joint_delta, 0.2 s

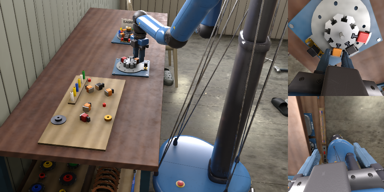R joints 71 -7 121 0 -114 0, 178 -493 107, 0 0 -100, -94 -33 0, 94. L joints -49 25 67 0 -92 104, 409 -167 41, 0 0 -100, 81 -58 0, 34. Torso joints 718. Base. Camera 110 1288 783, 14 -82 -55, -98 -21 5

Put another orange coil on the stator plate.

L500498545500457500500 B500500500
